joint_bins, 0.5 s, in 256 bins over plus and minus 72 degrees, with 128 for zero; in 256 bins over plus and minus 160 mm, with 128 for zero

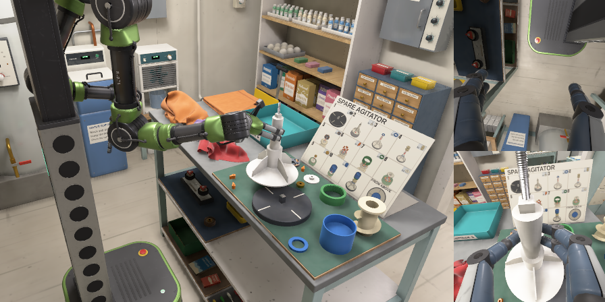R joints 46 -9 118 72 -95 35, 500 -375 1106, 91 1 -42, 1 -100 0, 28, tips 0 -21 144, 12 24 146, -12 24 146. L joints 0 -39 116 0 -111 0, 152 220 844, 10 0 -99, -99 0 -10, 126, tips 0 75 145, 12 -74 147, -12 -74 147. Torso joints 759. Base. Camera -195 -1216 1645, 45 74 -50, 86 -50 3

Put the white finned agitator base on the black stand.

147 141 108 131 113 116 26 128 128 128 128 128 128 128 128 128 128 128 128 128 128 128 255 128 128 128 128 128 128 128 128 128 128 128 128 128
